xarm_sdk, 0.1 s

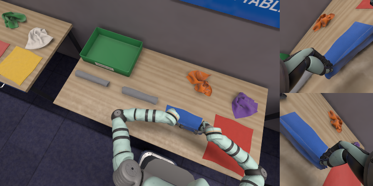R 447 -89 99, -26 -1 -97, 97 0 -26, 0, tips 13 30 106, 20 40 105, 6 40 106. L 447 120 100, -25 0 -97, -97 0 25, 0, tips 13 -30 105, 20 -39 104, 5 -41 105. Base. Camera 186 225 1122, 31 13 -94, 39 -92 0
right.set_servo_cartesian([447.5, -89.3, 98.7, -165.1, 0.3, 90.2])
right.set_gripper_position(0)
right.move_thumb(13.5, 30.5, 105.7)
right.move_index(20.0, 40.1, 104.9)
right.move_middle(5.7, 40.2, 105.8)
left.set_servo_cartesian([447.1, 120.2, 99.7, 165.3, -0.2, -90.1])
left.set_gripper_position(0)
left.move_thumb(13.0, -29.8, 105.1)
left.move_index(19.9, -38.9, 104.5)
left.move_middle(4.5, -40.8, 105.0)
base.move(0.0, 0.0, 0.0)

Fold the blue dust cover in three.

right.set_servo_cartesian([449.7, -89.5, 101.1, -165.2, 0.2, 90.2])
right.move_thumb(14.4, 52.3, 97.5)
right.move_index(16.1, 29.0, 99.8)
right.move_middle(4.0, 33.4, 102.4)
left.set_servo_cartesian([447.9, 120.8, 100.9, 165.1, -0.3, -90.1])
left.set_gripper_position(4)
left.move_thumb(14.5, -49.9, 97.3)
left.move_index(15.9, -29.4, 100.1)
left.move_middle(4.3, -35.1, 101.8)
